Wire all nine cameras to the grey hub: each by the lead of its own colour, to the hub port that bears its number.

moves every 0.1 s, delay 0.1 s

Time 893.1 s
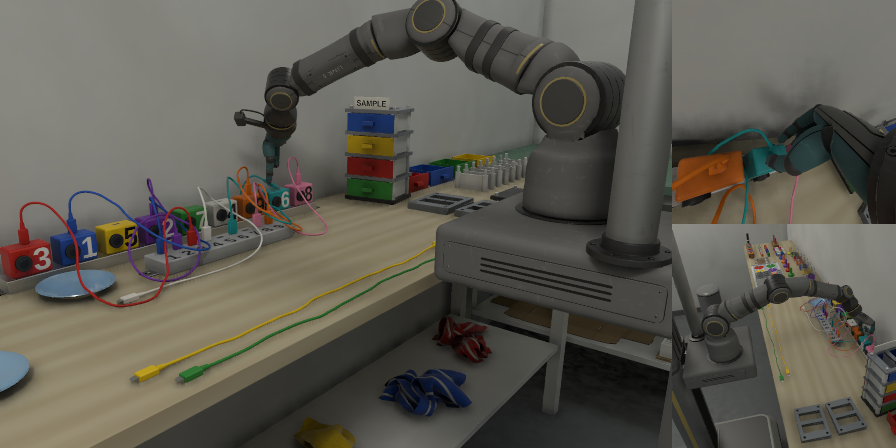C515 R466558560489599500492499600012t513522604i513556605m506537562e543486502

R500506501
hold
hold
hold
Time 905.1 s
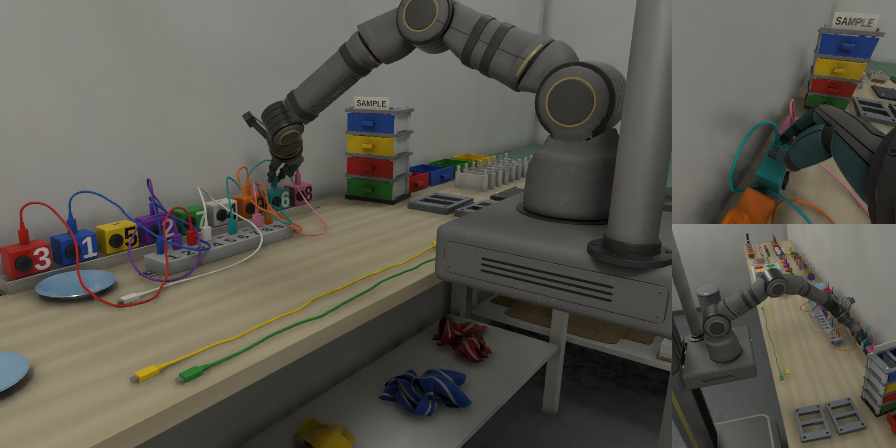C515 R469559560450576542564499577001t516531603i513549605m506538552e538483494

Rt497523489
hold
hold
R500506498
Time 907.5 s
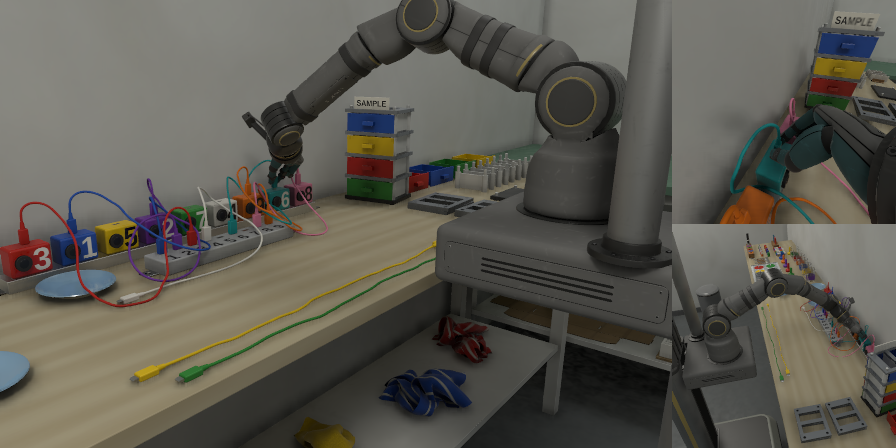C515 R469559560450576542564499577001t513531603i514549606m506538552e538483494

hold
R497507501
R496507502
R495508502
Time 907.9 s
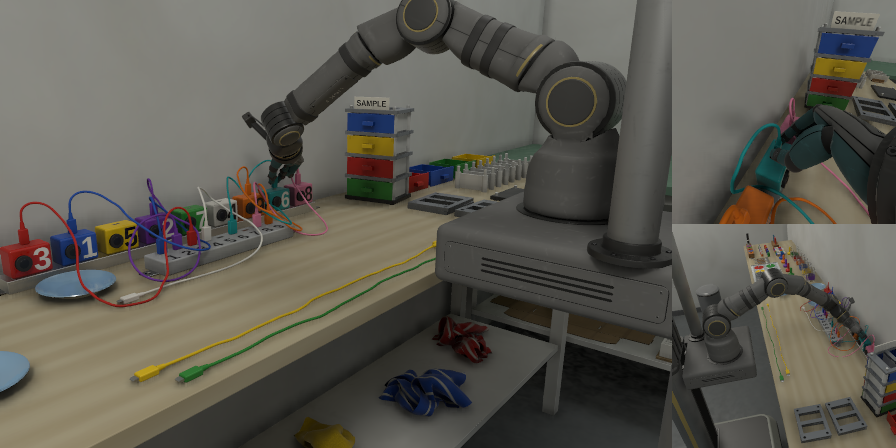C515 R469559560450576542564499577001t513531603i514549605m506538552e538483494

R497508501
R500508498
R504507495
R504507495
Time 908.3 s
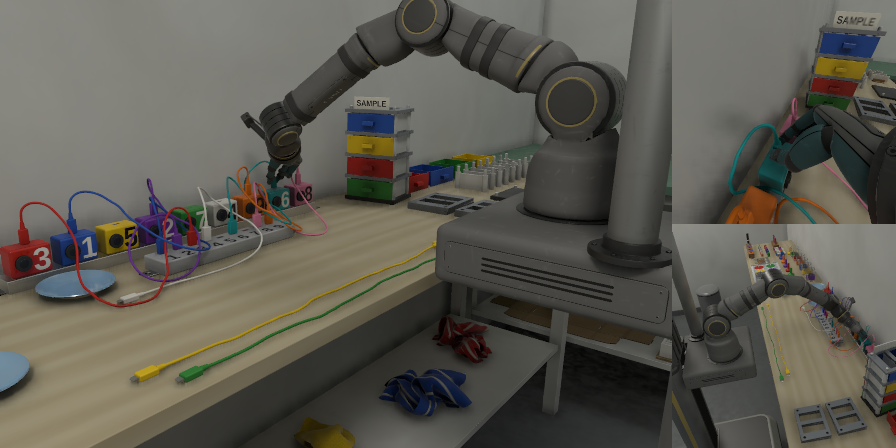C515 R469559560450576542564499577001t513530603i514549605m506538552e538484494

hold
R498507500t500523490i506471483
R495507503
R494507503
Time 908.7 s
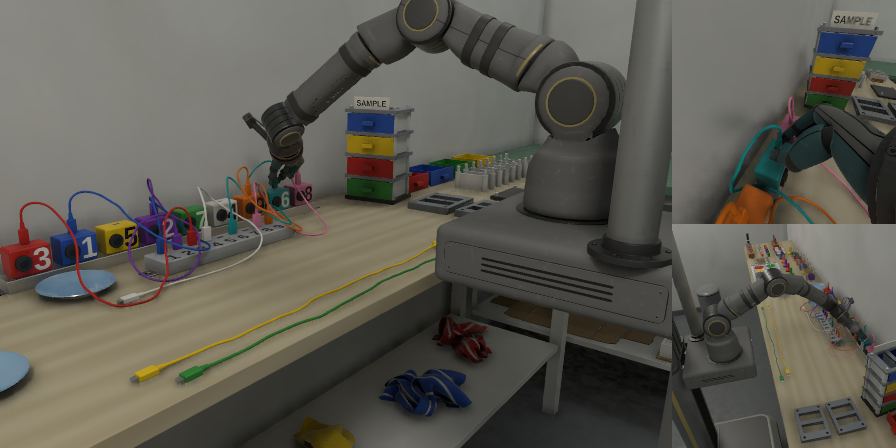C515 R469559560450576542564499577001t513530603i514548605m506538552e538483494

hold
R500507499t501526488i505473485
R504507497
hold
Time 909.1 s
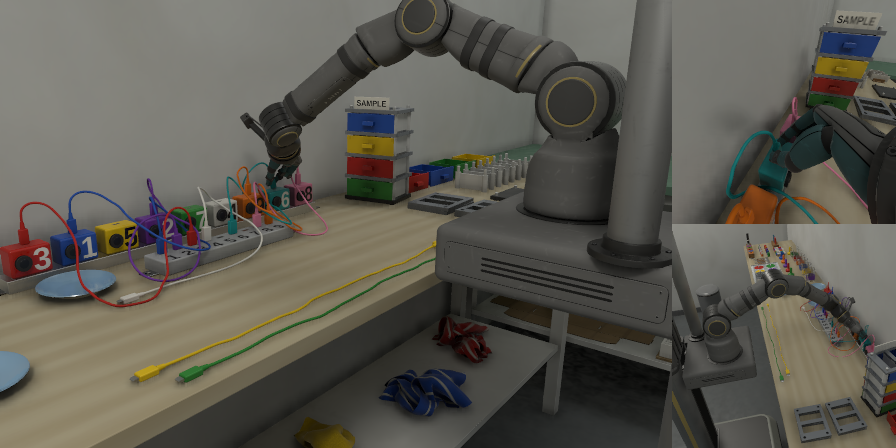C515 R468559560450576542564499577002t511528604i514546604m506538552e538484494

hold
R500507500
R498507501t503528487i504476486
hold
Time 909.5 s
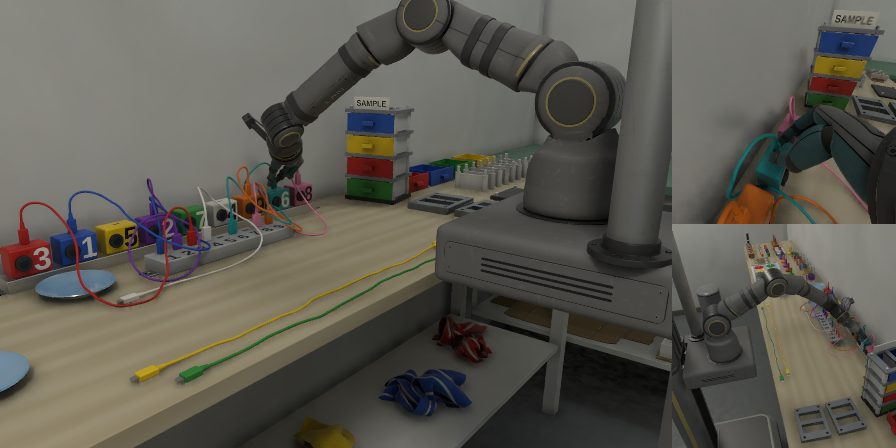C515 R469560560450576542564499577002t511527604i515546604m506538552e538483494

hold
hold
hold
R502507499
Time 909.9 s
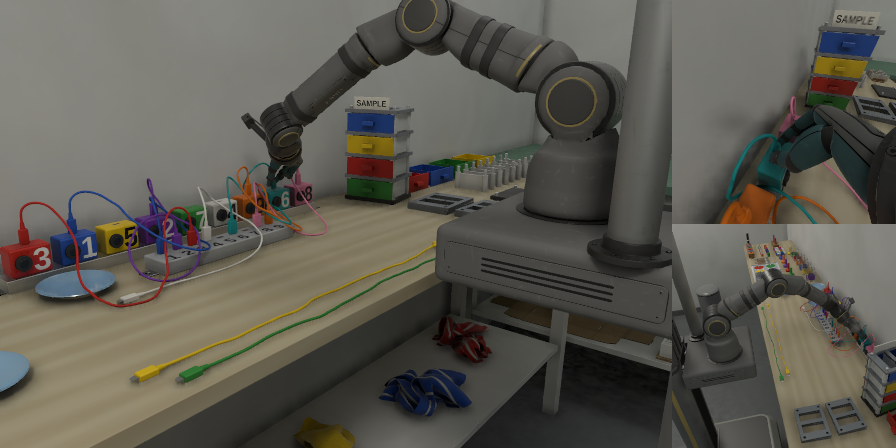C515 R469560560450576542564499577002t511527604i515546604m506538552e538484494

R503507499
R503507499t504528487i504477487
R502507500
R499507502
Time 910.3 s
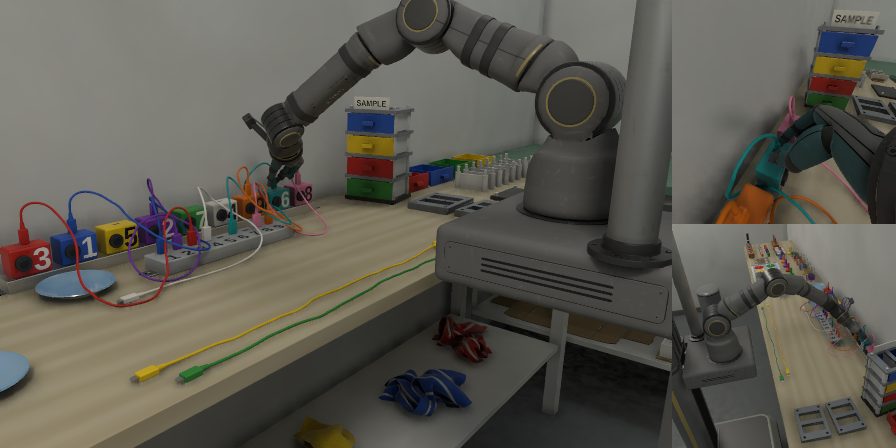C515 R469560559450576542564499577003t512527604i515545604m506538552e538483494

R497507504
R496507504
hold
R501507500
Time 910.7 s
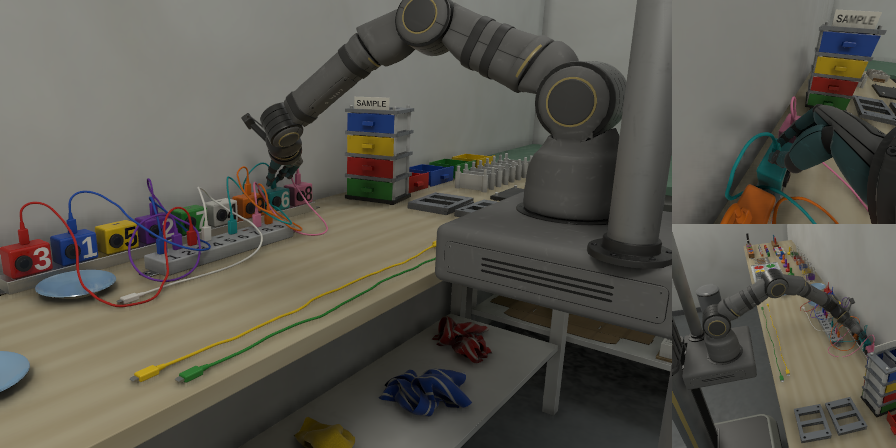C515 R469560560450576542564499577003t512527604i514545604m506538552e538484494

R504506498
R505506497t505529487i504478488
R503506499
R499506501
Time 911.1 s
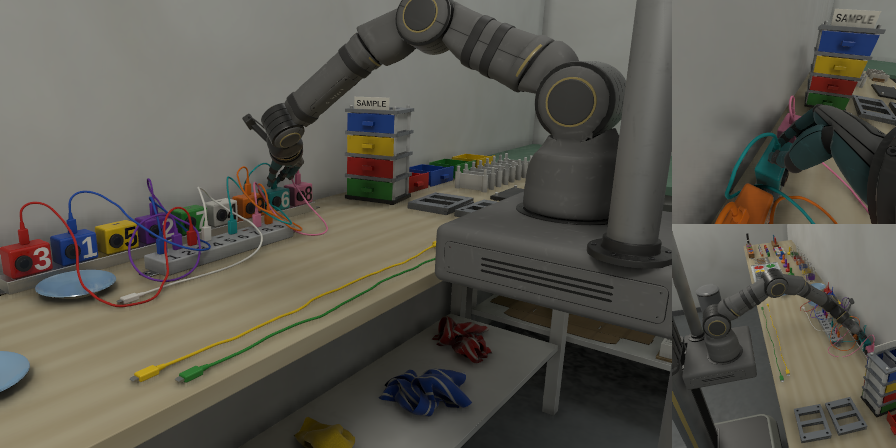C515 R469560560450576542564499577003t513526604i514545604m506538552e538483494

R497505503
R496505503t503530486
hold
R500505500
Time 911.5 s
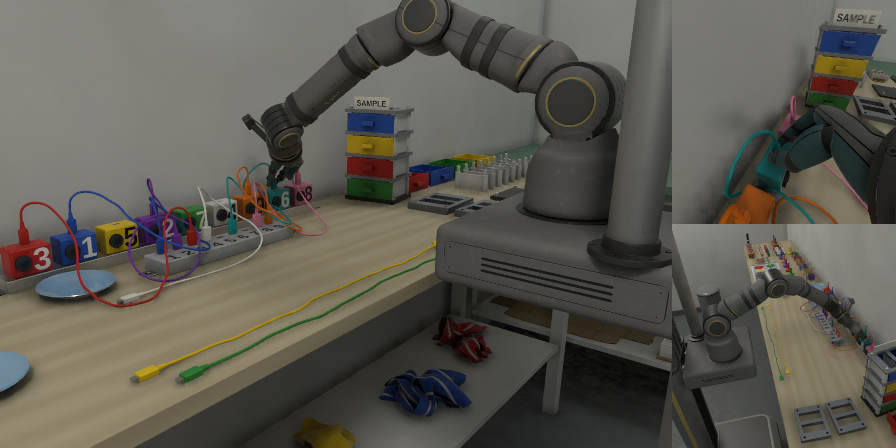C515 R469560560450576541564499577003t513527604i514546604m506538552e538484494

R501505499
hold
hold
hold
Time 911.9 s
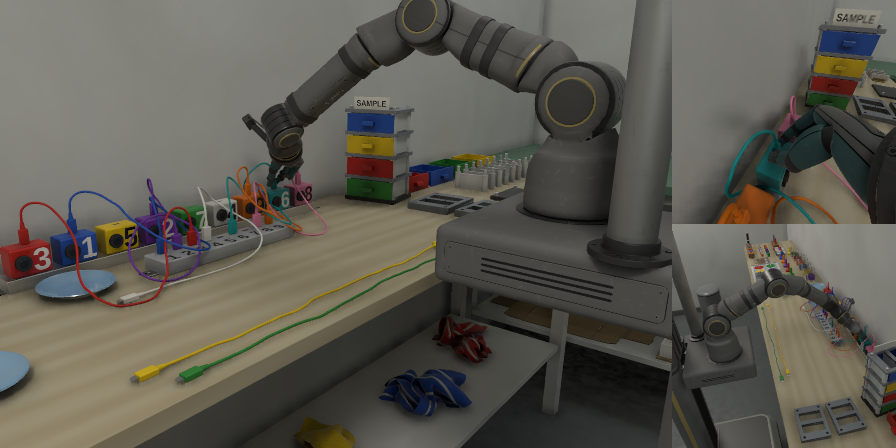C515 R469560560450576541564499577003t513527604i514546604m506538552e538484494

R499506502
hold
R501506502
R503506501
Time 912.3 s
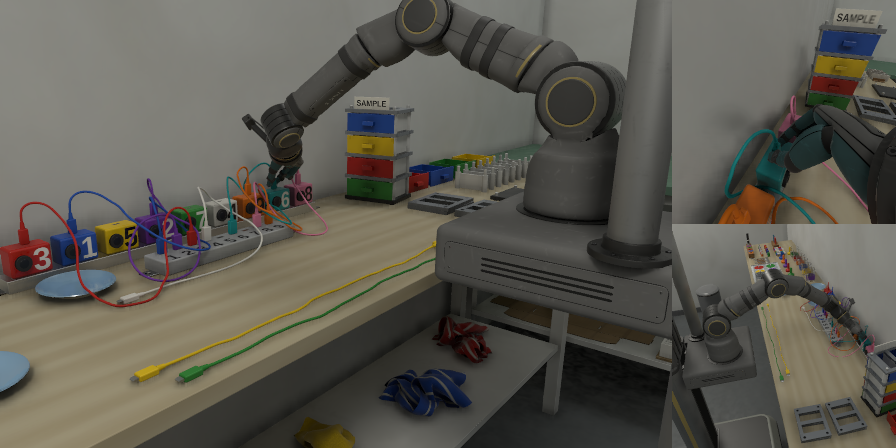C515 R469560560450576541564499577003t513527604i514546604m506538552e538484494

R502506502t505529486i504478488
hold
hold
hold
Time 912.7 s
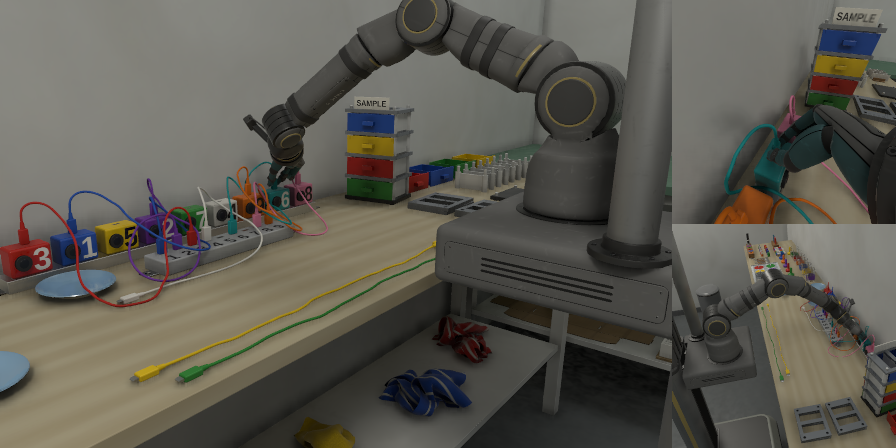C515 R470561560450576541564500577002t515528604i514546604m506538552e538484495

hold
R500502500t501515495i502488495
R500499500500500500500t500499500i500499500
R500498499i500501500
R501498499t500499500i500501500
R504493496t500499500i500501500
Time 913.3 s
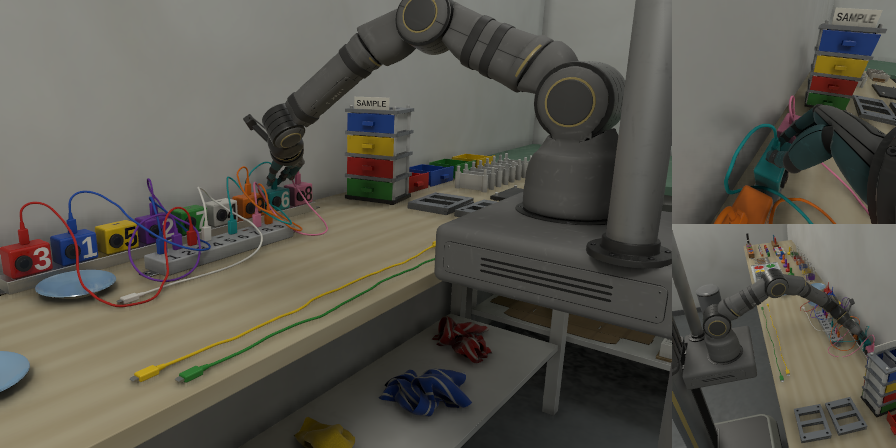C515 R470560560450576541564500577005t515526604i514549605m506538552e538483494

R509487493t500498500i500502500
R517474487i500501499
R524462480
R530454476t499499500i499502500m500499504
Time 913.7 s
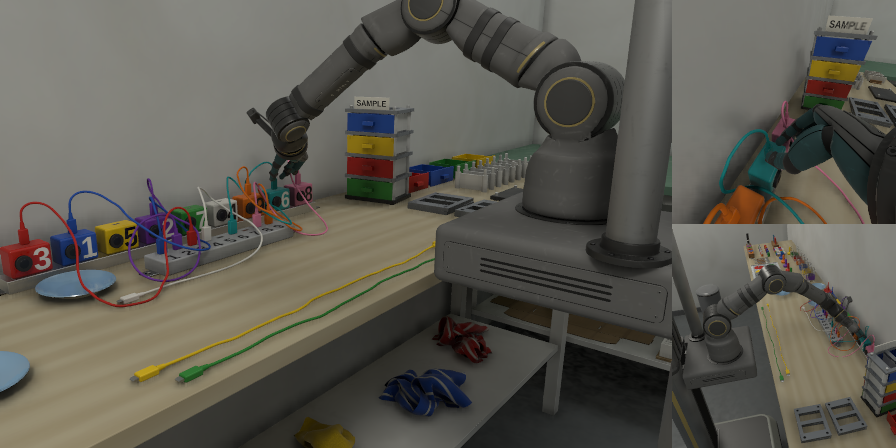C515 R472556558450576541563500577008t515524604i514550604m506538552e540479493

R532452474t498500500i499503501m500498506
R528459478i499503501m499499507
R522468483
R513481490m500500504
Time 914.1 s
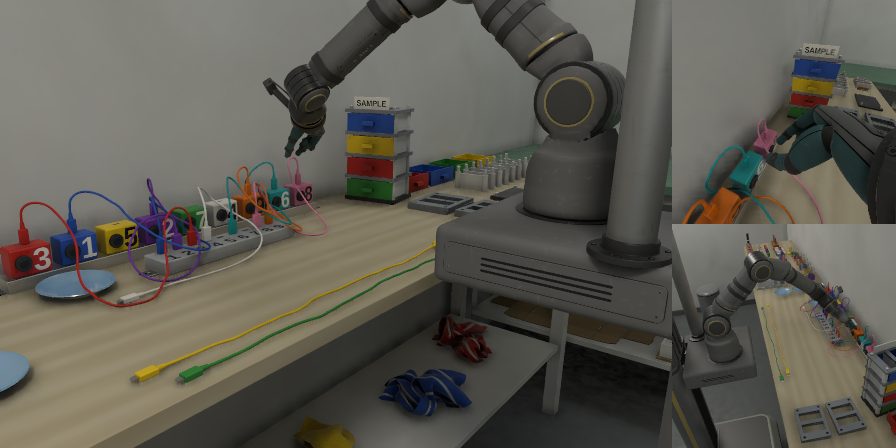C515 R481542550450576541563500577009t513524604i513554605m505536559e549465488

R507490495m500500502
Rm500500502
hold
Ri500501500
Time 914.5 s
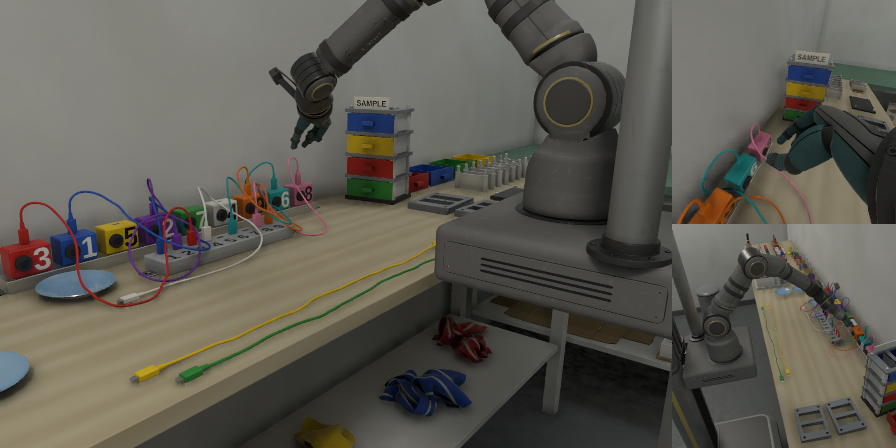C515 R484538548450576541563500577009t513524604i513554605m505536562e553461485

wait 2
B497506500
B491516500
B484529500
B479540501
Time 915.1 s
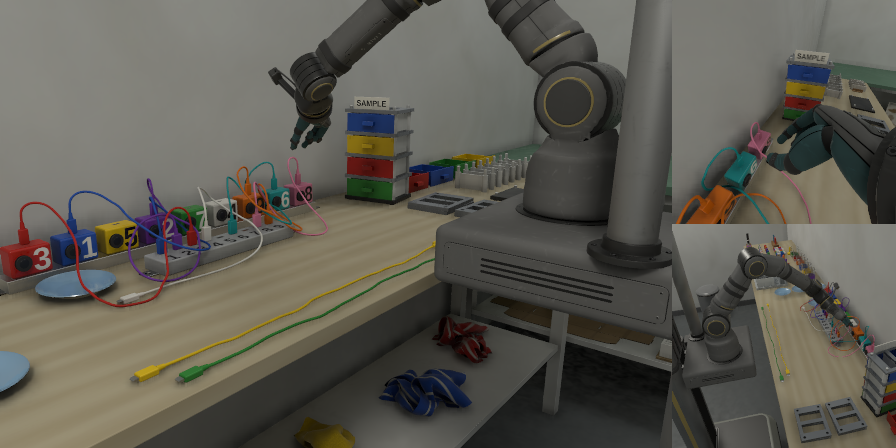C515 R483539546450576541563500577009t513524604i513555605m505536562e553461482

B474549501
B471554501
B469557501
B469557501
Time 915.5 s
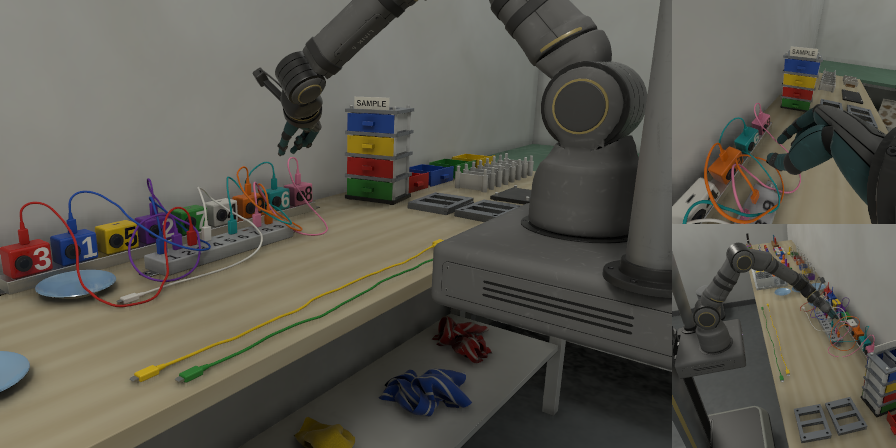C515 R479539524450576541563500577009t513524604i513555605m505536562e548461461

B471555501
B474550500
B478542500
B483531500
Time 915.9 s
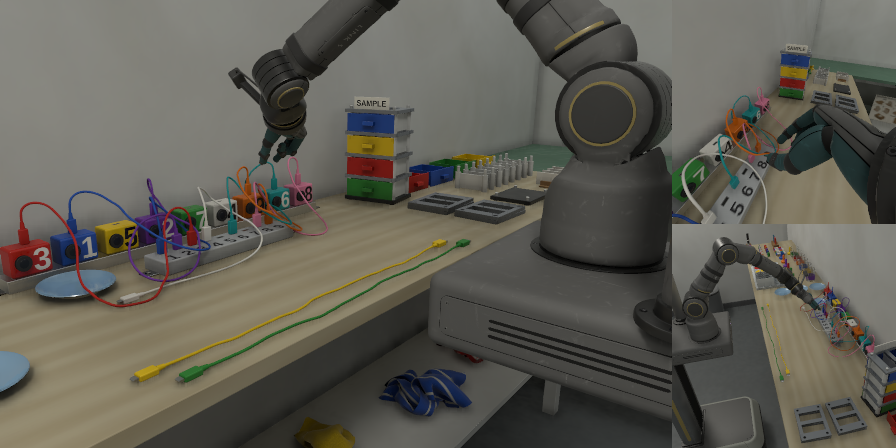C515 R474538498450576541563499578009t513524604i513555605m505536562e543461435

B489520501
hold
hold
hold
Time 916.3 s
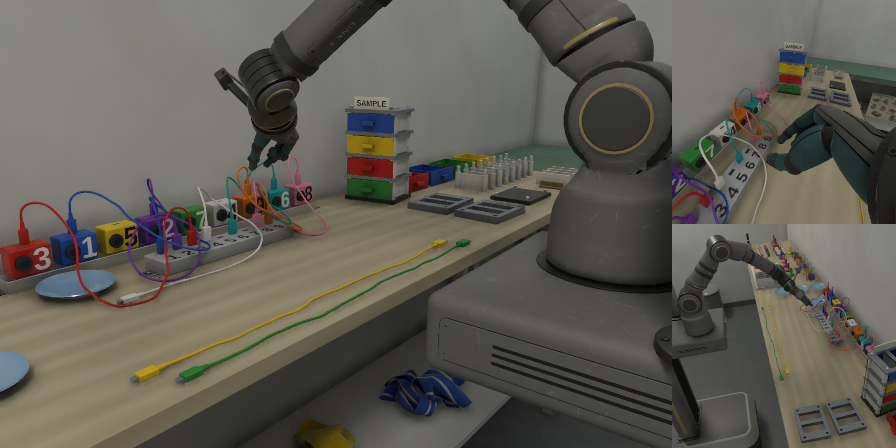C515 R472538487450576541563499578009t513524604i513555605m505536562e541461425

hold
hold
hold
hold
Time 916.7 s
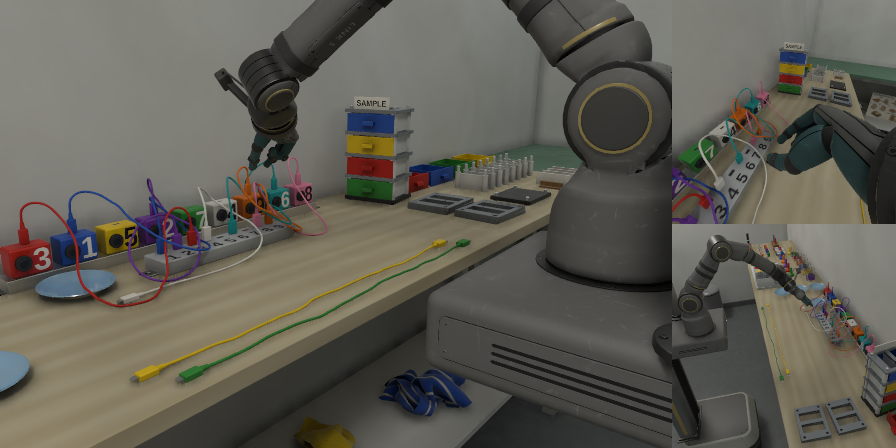C515 R472538488450576541563499578009t513524604i513555605m505536562e541461425

R505500502500498497500t500499500i500501500
R511501503501495493500
R522503506502490487500
R531504508504485482500
R540506510505481476500
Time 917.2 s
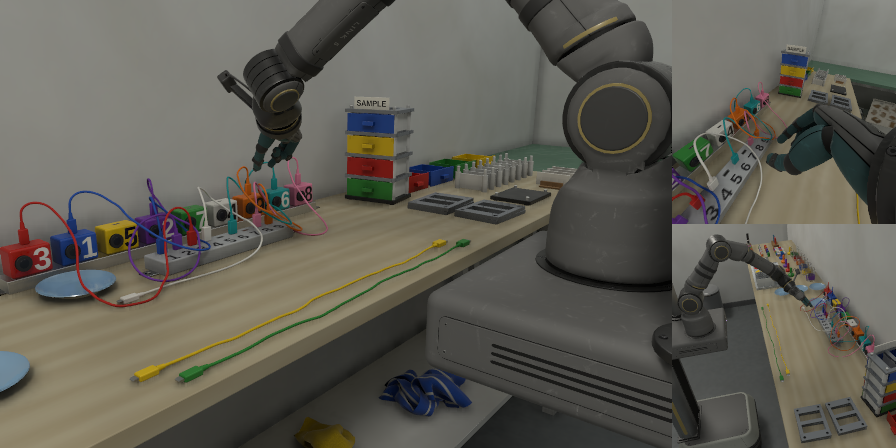C515 R474539488453579540559495580010t513523604i513556605m505536562e543460425

R546507511505478472500
R549508512505477470500
R550508512506477469500
R550509511506477468500
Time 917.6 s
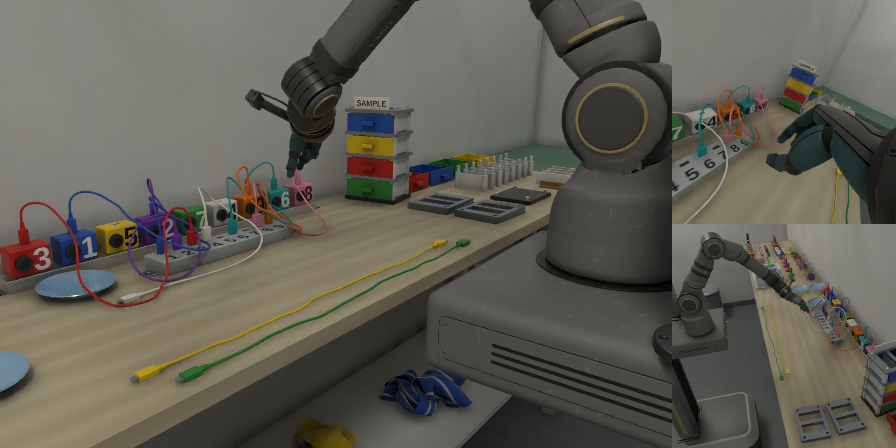C515 R488541491467588536537477590011t513523604i513556605m505536562e548456423

R550510511506477467500
R550511511505477467500
R549512511505478467500
R549514511505478467500
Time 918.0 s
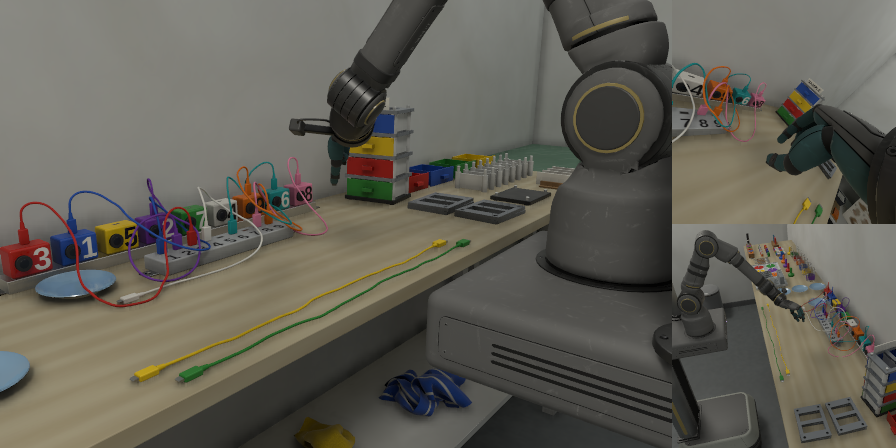C515 R504544495490593536504464593011t513523604i513556605m505536562e553453422

R548515511505479467500
R548517511504479467500
R548518511504479467500
R548519511503479467500
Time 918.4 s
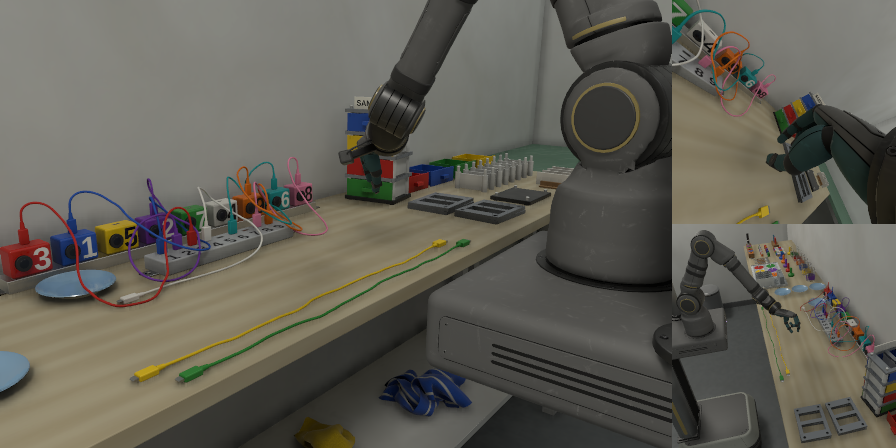C515 R519548498513590542469464588011t513523604i513556605m505536562e556452422

R547520510503479466500
R546522510503480466500
R544524510503480467500
R540529509502482470500
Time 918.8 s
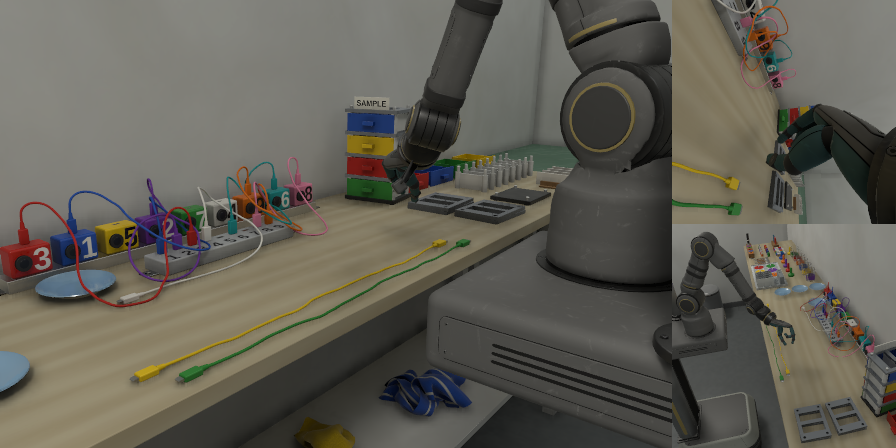C515 R535554502534580550440477576011t513523604i513556605m505536562e557453426

R535532508501484475500
R526534505501489482500
R517532504500493488500
R509527502
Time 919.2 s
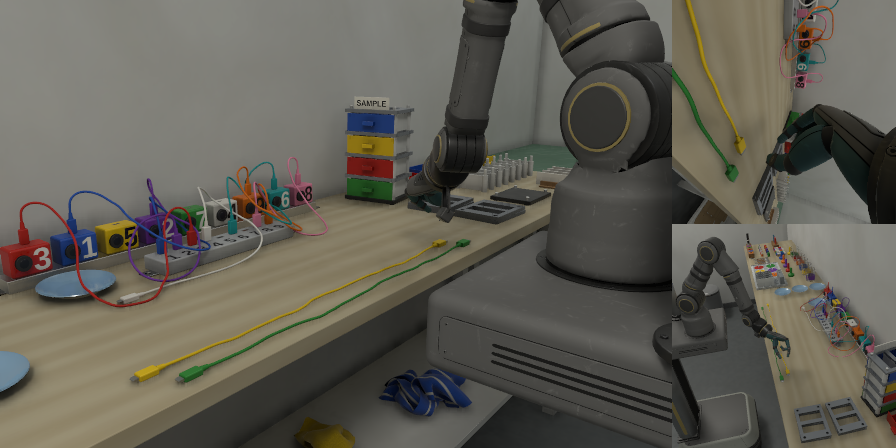C515 R547563505545567559423496564011t513523604i513556605m505536562e555458433

R504519501
R502511500
hold
R500502500
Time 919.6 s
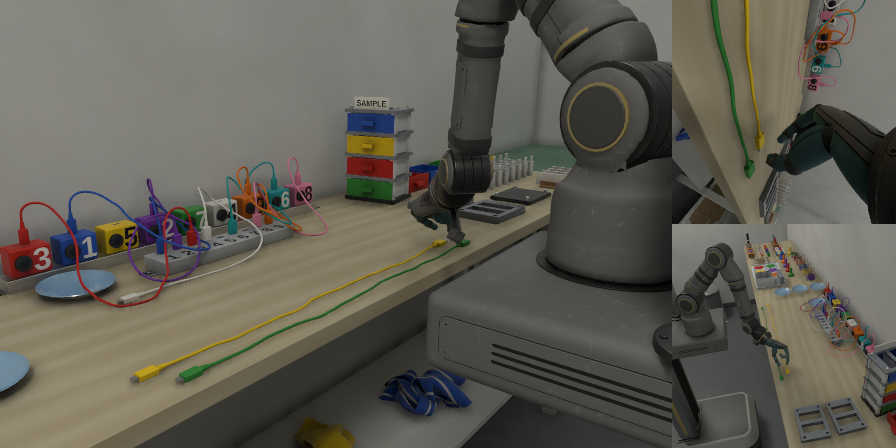C515 R549570505547564560421500562011t513523604i513556605m505536562e553463439

hold
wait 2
R499503503t500499500i500501500
R498506505
R497511509
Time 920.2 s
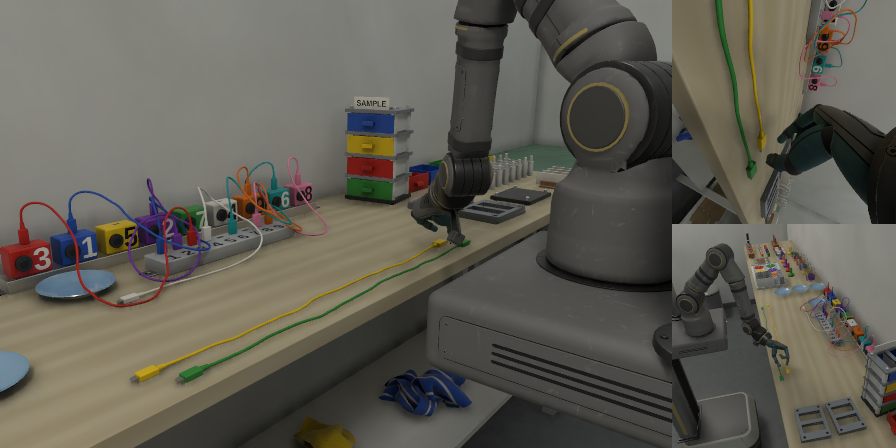C515 R549571505547565560421500562011t513523604i513556605m505536562e552463439

R497514511
R497516510e497516515
R498516508
R499514505
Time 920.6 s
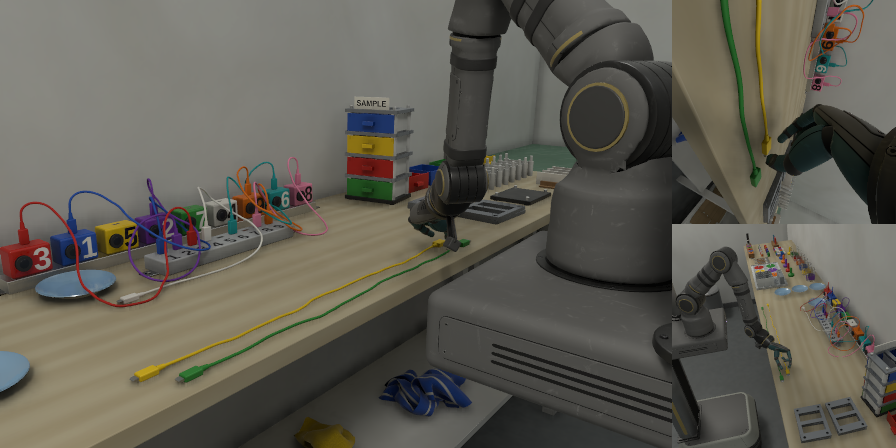C515 R548574508547565560421500562012t513522604i513556605m505536562e551467442

R499510504
hold
hold
R500502500i499501500
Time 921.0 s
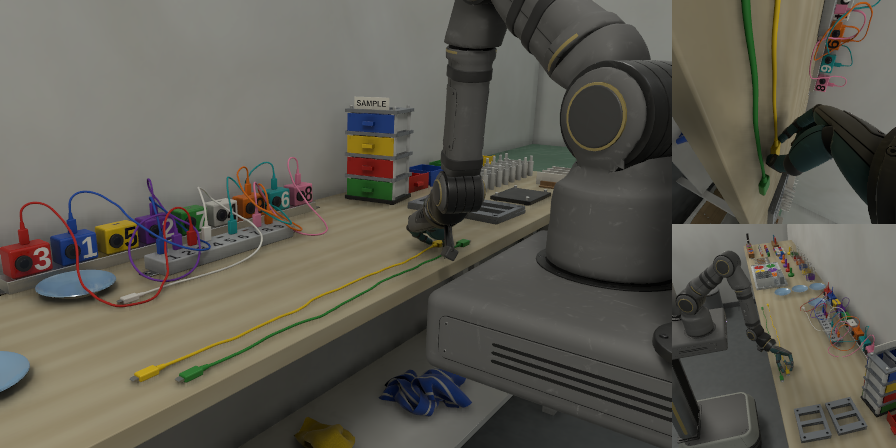C515 R548578510547564560421500562012t513522604i513556605m505536562e550470445

hold
Rt500499500
Ri500502501
Rt501502501i500499501
R501501501t501504500i501496500
Rt501505500i501494500
Rt501506500i501493500
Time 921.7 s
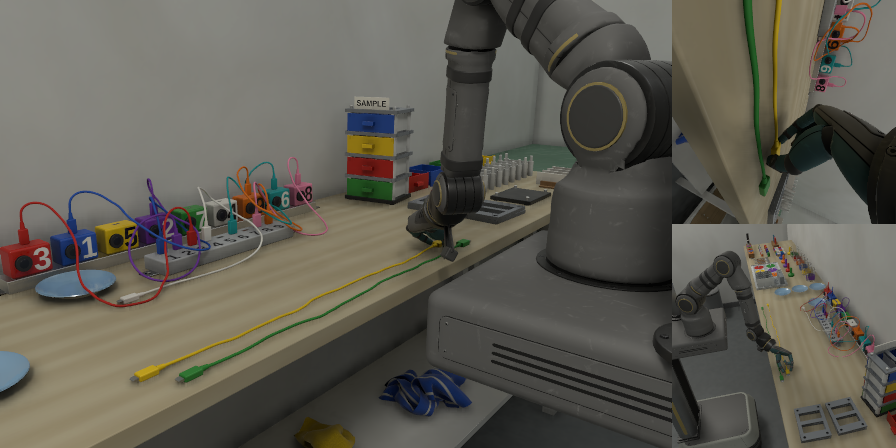C515 R547578509547564560421500562011t512523605i512555606m505536562e550470445

Ri501493500
R501500501t500505500i501492499
R501496501500501500500t501504499i501493498
R498485500500503503500t501508497i502489496m500500498
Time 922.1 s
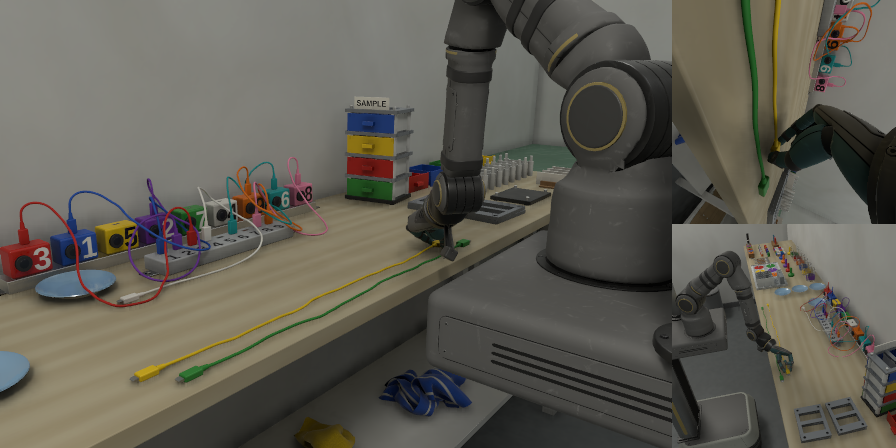C515 R547578510547564561421500561005t512527605i513552607m505536562e550470445

R493472498500505507500t501510497i502489496m500500497
R483459496499509515500t501507498i501494498
R473452493499513521500t501506498i501496498m500500497
R462450491499517527500
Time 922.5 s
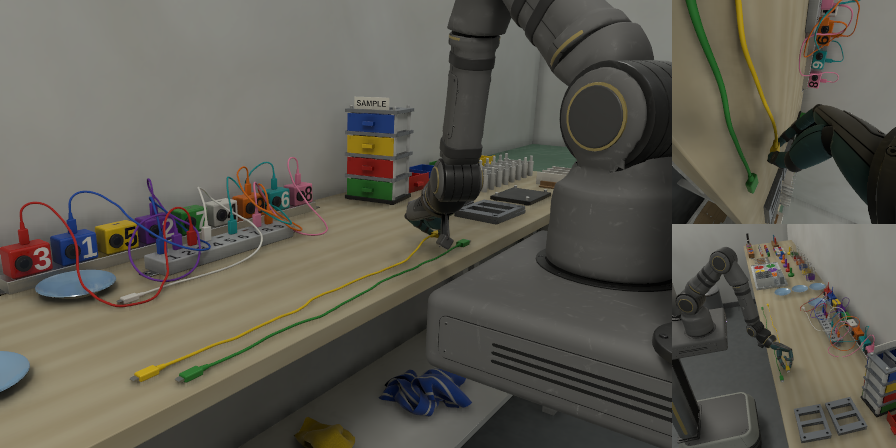C515 R546572509546567558424495565005t512526605i513550606m505537560e552465441

R454452489498520531500m500500497
R448455488498521534500i500494499
R445458487498521535500
R442462486498521535500
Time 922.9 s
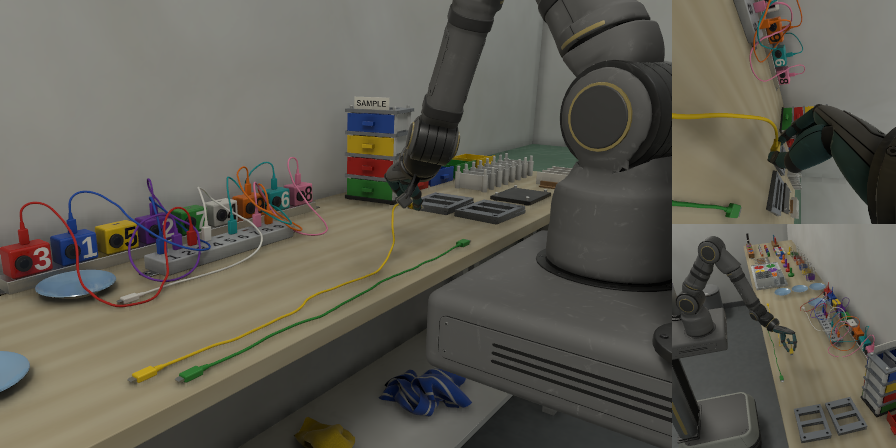C515 R533557506533580549443476578005t513527604i513551605m505537557e555456430

R441466485497521534500i501493498
R439472484496521534500t501507498i502492497m500501499
R438478484496521534500t501509498i502491497m500501498
R436485483496521534500t501510497i501490497
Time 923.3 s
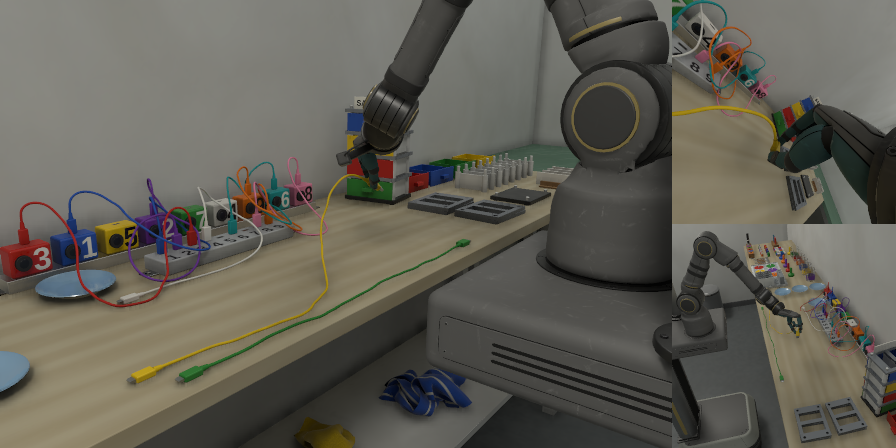C515 R514546501512590542474462589005t513526604i513551606m505537556e554454424

R435491483496521534500t501511497i501489497m500500498
R434496483495521534500t501512496i501489496
R434501484495521533500
R434506487494521533500t501511497i502489496
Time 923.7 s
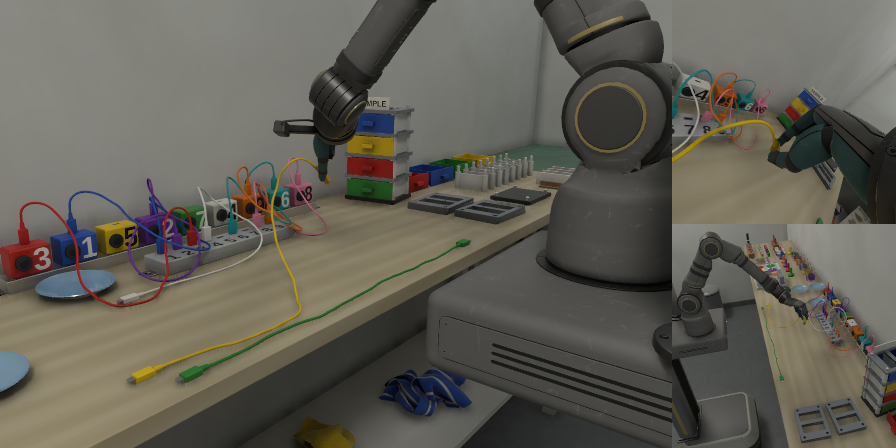C515 R494543496488592538508463593005t513527604i513550606m505537554e549456424

R435512491494521532500
R439521499494521532500e465538519
R444529507494521531500
R451537514495520529500
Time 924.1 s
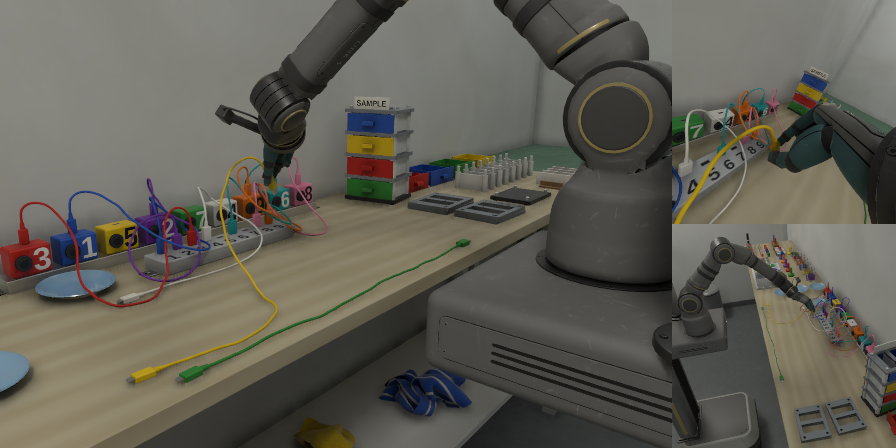C515 R473545493465586538540477589005t513527604i513550606m505537553e538464428

R458541519496517525500
R467539520497512518500
R475534519498508512500
R483525515
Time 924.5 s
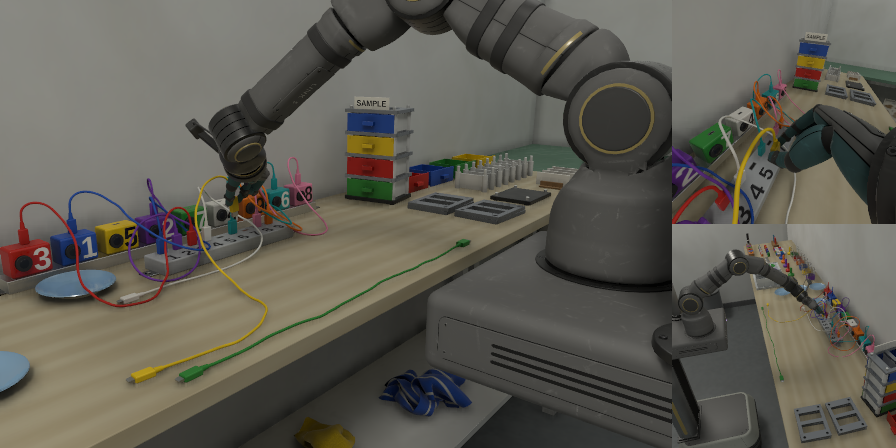C515 R458557497451576542560496580005t512527604i513550606m505537553e528480434

R489517510
R494509506t501510497i501491497m500501499
Rt501506498i501494498
Rt501505499i500495499m500500501
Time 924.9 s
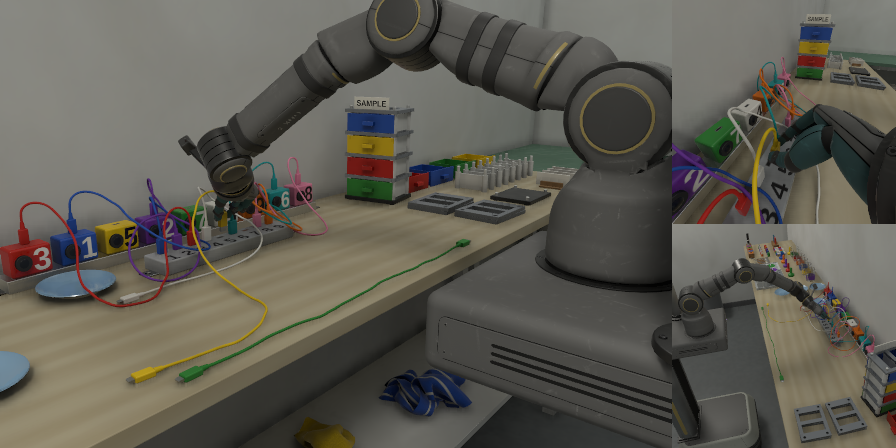C515 R453563501448574543564500577005t512527604i513550606m505538553e524489436

Ri501495499m500499502
Rm500499503
Ri501494498
hold
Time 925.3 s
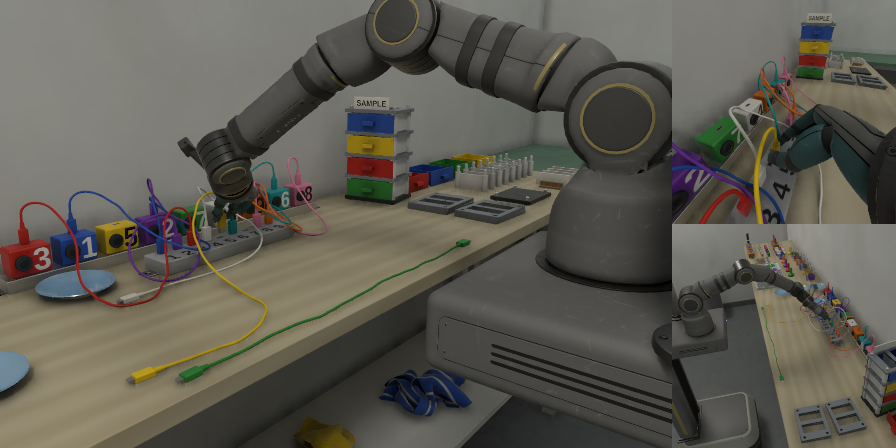C515 R453564501448574543563500577005t513526604i513551606m505537555e524490436

R500500501
R498501502500501499500
R496502504500501498500
R495503504500502497500
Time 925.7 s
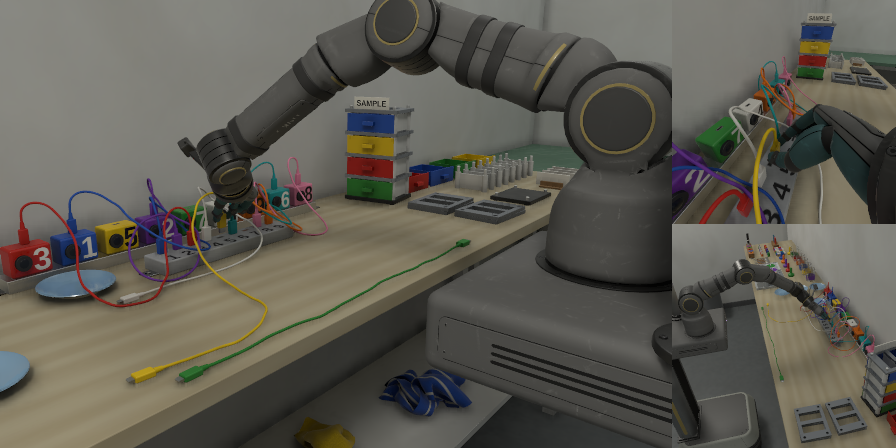C515 R453564502448574543563500577005t513526605i513551606m505537556e524490436

R496504504
R498504503
R499504502
R500505501
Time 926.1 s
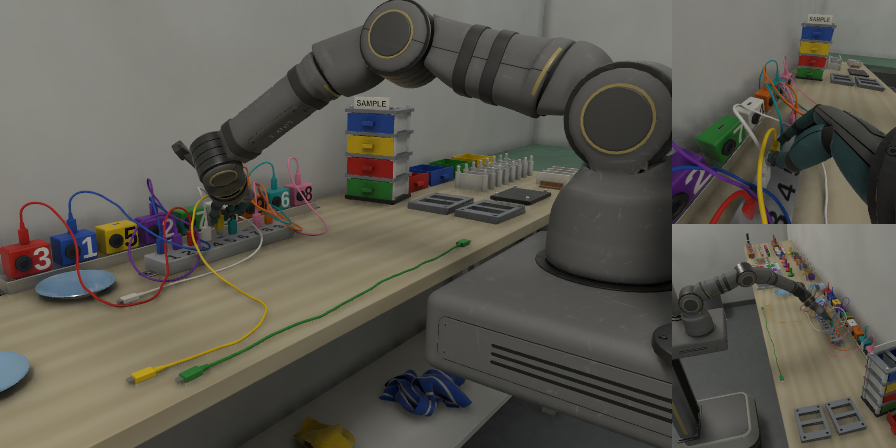C515 R451565503451575544565498576005t513526605i513551606m505537556e523494436

R500506501
R500506501
R500506500
hold
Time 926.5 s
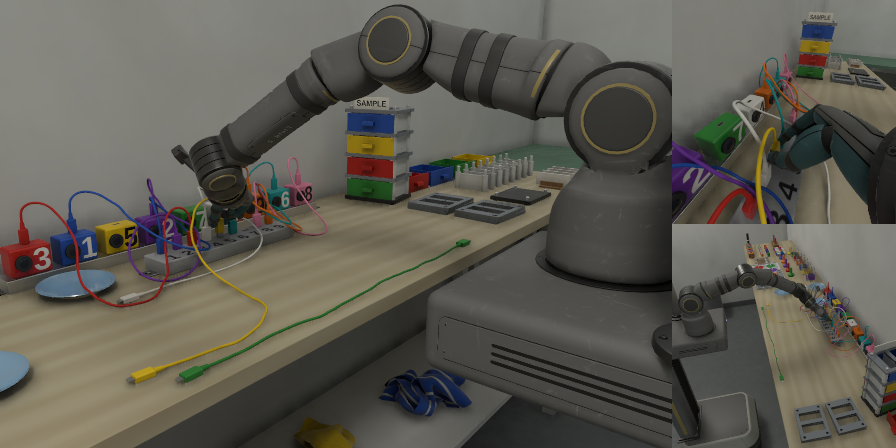C515 R451567503451575544565498576005t513526605i513551606m505537556e522496436

Rt501507498
Rt500508497i501493498
Rt500509497i501492498m500500499
Rt500510497i502490497m500500498
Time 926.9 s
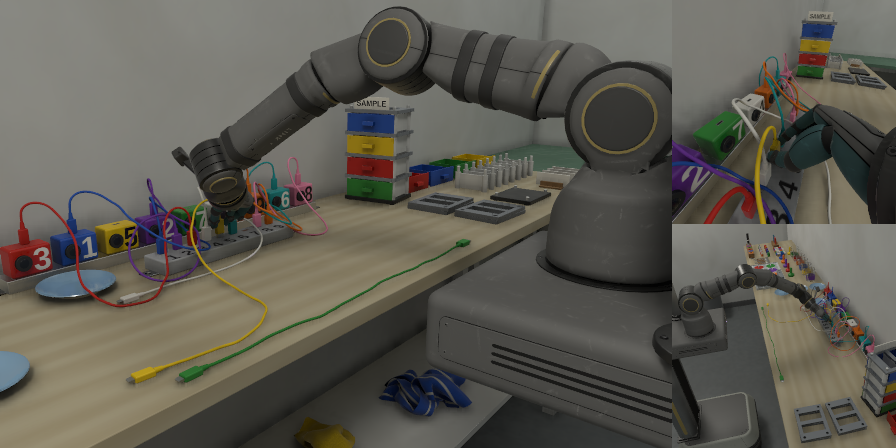C515 R451567503451575544565498576005t514527604i513551606m505537556e522496436

Rt500510497i502489496
R500502501t500513496i502486495
R499502502500499499500t501521492i503479491
R498503503501498499500t502524491i504477490m500501499
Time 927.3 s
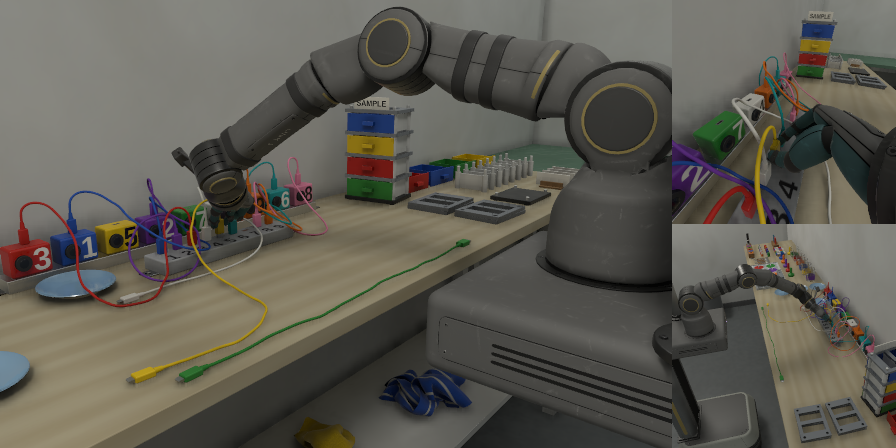C515 R451567503451575544565498576004t514527604i514550605m506537554e522496436

R497503502t502524490
R499504501501497499500
R502504498t501523490i505476489
R506504495501497498500
